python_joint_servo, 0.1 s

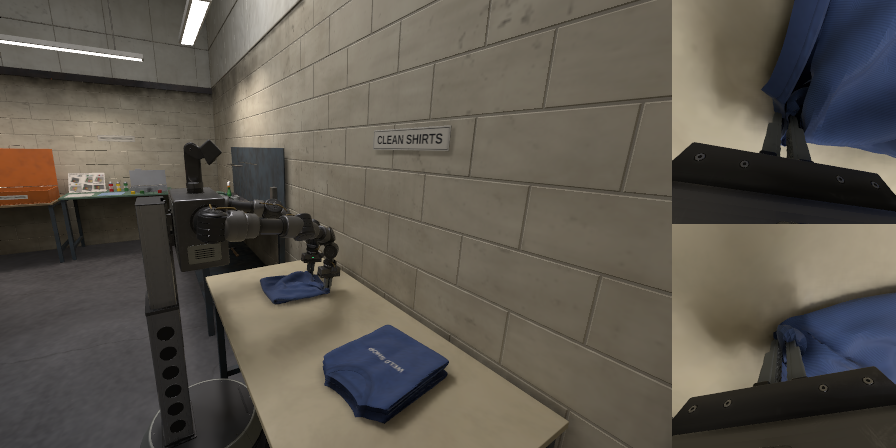R joints 84 -6 -128 39 -64 28 53, 617 -99 17, -11 0 -99, -99 2 11, 8. L joints 84 -5 -132 37 -62 32 -131, 627 125 18, -11 0 -99, -99 2 11, 9. Torso joints 765. Base. Camera -87 -1366 722, 49 84 -24, 86 -51 2
right.servo_j([1.459, -0.110, -2.230, 0.680, -1.111, 0.493, 0.931])
right.gripper.move(0.008)
left.servo_j([1.466, -0.087, -2.295, 0.654, -1.079, 0.558, -2.280])
left.gripper.move(0.009)
torso.move(0.765)
base.move(0.000, 0.000, 0.000)

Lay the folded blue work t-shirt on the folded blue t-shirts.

right.servo_j([1.519, 0.012, -2.083, 0.976, -1.141, 0.284, 1.047])
right.gripper.move(0.009)
left.servo_j([1.534, 0.046, -2.131, 0.969, -1.109, 0.326, -2.170])
